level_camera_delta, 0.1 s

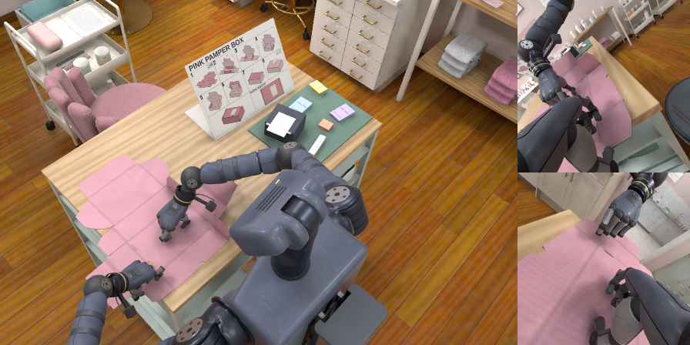R -227 1395 761, -1 100 1, -69 0 -73, 25, tips 17 18 106, 17 74 107, 6 43 74, -10 40 67, -21 39 60. L -284 1387 575, 9 99 9, -68 13 -72, 29, tips 17 -15 108, 17 -75 107, 6 -44 74, -10 -40 66, -21 -39 60. Base. Camera 2233, 2 81 59, 100 -3 0

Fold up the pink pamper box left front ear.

R501517500499500499503t499500501i499505504m500500500r500500501l501499500 L504488507493500507485t499495498i500500500m500500500r500500500l500500499 B500500500
